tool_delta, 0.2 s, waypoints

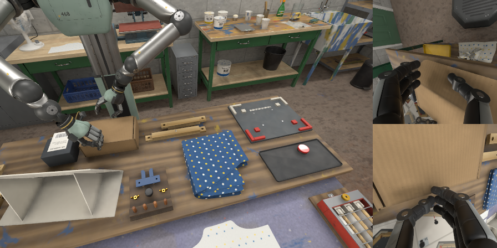R -398 621 503, 42 91 7, 90 -42 13, 0, tips 0 -8 145, 23 1 145, 0 6 147, -23 2 146. L -430 628 720, -55 81 -19, 82 57 6, 55, tips 0 35 144, 23 -38 147, 0 -37 147, -23 -38 147. Base. Camera 717, -1 71 71, 100 1 0

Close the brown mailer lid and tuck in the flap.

R503497505501500500500t500503499i500501501m500497499 L494508511500496503509t500509502m500500500r500500500 B500500500
